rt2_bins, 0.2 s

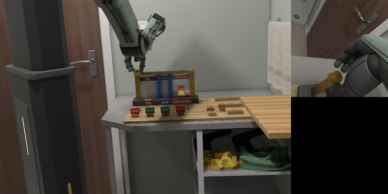R 516 519 197, 0 6 -100, -29 96 5, 43, tips 20 24 149, 31 86 150, 8 86 150, -13 50 73. Base. Camera -390 -937 444, 53 82 -23, 83 -56 -7

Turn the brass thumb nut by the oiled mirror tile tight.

0 128 128 128 128 128 128 161 128 131 128 128 128 128 128 128 128 128 128 130 128 128 128
